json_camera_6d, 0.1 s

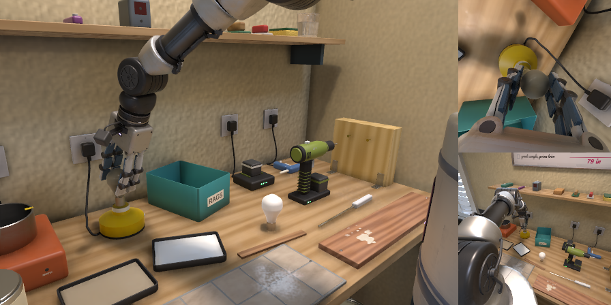R -256 59 745, -35 81 47, -74 -55 40, 50. Camera 404, 0 -96 -29
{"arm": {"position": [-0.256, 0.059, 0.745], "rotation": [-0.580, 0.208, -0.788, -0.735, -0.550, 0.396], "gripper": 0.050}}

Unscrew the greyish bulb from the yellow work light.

{"arm": {"position": [-0.257, 0.060, 0.745], "rotation": [-0.254, 0.340, -0.906, -0.887, -0.454, 0.079], "gripper": 0.048}}
